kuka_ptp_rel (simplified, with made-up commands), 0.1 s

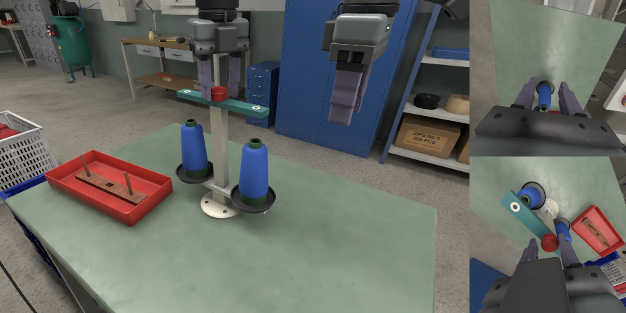R joints 40 -11 -23 45 -74 -84 48, 517 16 1026, -2 -2 -100, 77 -63 0, 44. L joints 21 -2 8 78 -30 -100 -76, 544 244 1037, 0 0 -100, 99 -16 0, 46. Torso joints 683. Base. Camera 929 255 1171, -76 -38 -52, -45 90 -1

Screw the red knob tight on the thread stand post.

R: PTP_REL {A1 -0.13, A2 0.11, A3 -0.35, A4 0.44, A5 0.09, A6 -0.05, A7 -10.70}
